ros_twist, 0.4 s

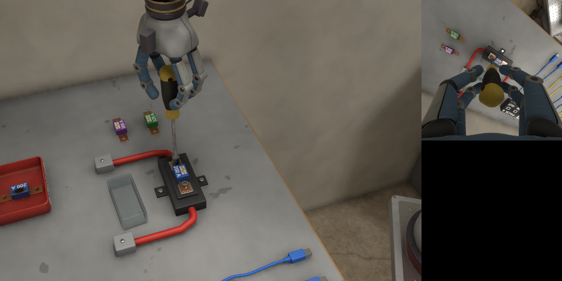R 848 -21 217, 1 0 -100, -91 40 0, 27, tips 19 -22 147, 18 21 147, -18 22 147, -18 -22 147. Base. Camera 643 572 715, 16 -69 -70, -97 -23 0

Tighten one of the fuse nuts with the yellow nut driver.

twist: {linear: {x: -0.001, y: -0.001, z: -0.001}, angular: {x: -0.01, y: 0.00, z: 0.30}}
gripper: {position: 0.027}
thumb: {thumb_x: 0.000, thumb_y: 0.000, thumb_z: 0.000}
index: {index_x: 0.000, index_y: 0.000, index_z: 0.000}
middle: {middle_x: 0.000, middle_y: 0.000, middle_z: 0.000}
ring: {ring_x: 0.000, ring_y: 0.000, ring_z: 0.000}
cmd_vel: {linear: {x: 0.000, y: 0.000}, angular: {z: 0.000}}
